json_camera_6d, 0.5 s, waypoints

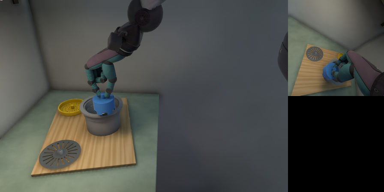R -113 -9 562, -1 87 50, -95 -16 26, 1, tips 15 34 124, 16 57 125, 6 44 66, -10 41 58, -21 40 53. Base. Camera 1262, 0 -87 -49
{"arm": {"position": [-0.113, -0.009, 0.562], "rotation": [-0.306, 0.468, -0.829, -0.952, -0.164, 0.258], "gripper": 0.001, "thumb": [0.015, 0.034, 0.124], "index": [0.016, 0.057, 0.125], "middle": [0.006, 0.044, 0.066], "ring": [-0.010, 0.041, 0.058], "little": [-0.021, 0.040, 0.053]}, "base": [0.000, 0.000, 0.000]}

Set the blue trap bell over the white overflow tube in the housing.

{"arm": {"position": [-0.137, 0.010, 0.653], "rotation": [-0.305, 0.468, -0.829, -0.952, -0.164, 0.258], "gripper": 0.000, "thumb": [0.017, 0.049, 0.119], "index": [0.018, 0.043, 0.120], "middle": [0.007, 0.045, 0.063], "ring": [-0.010, 0.042, 0.056], "little": [-0.021, 0.041, 0.051]}, "base": [0.000, 0.000, 0.000]}
